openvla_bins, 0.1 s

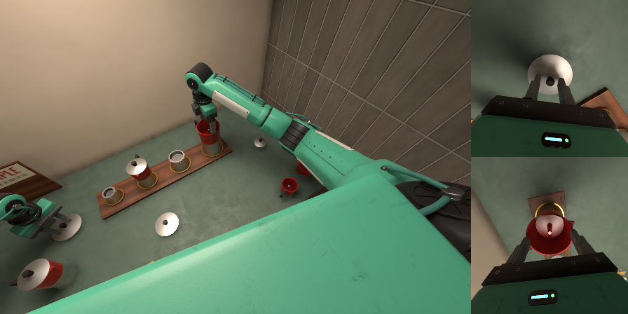R -116 -137 754, 0 57 82, 54 69 -48, 85. L -638 251 661, 0 57 82, 33 -78 53, 36. Base. Camera 720, 0 -57 -82

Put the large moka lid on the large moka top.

127 116 115 130 120 116 197 128 128 128 128 128 128 83 128 128 128
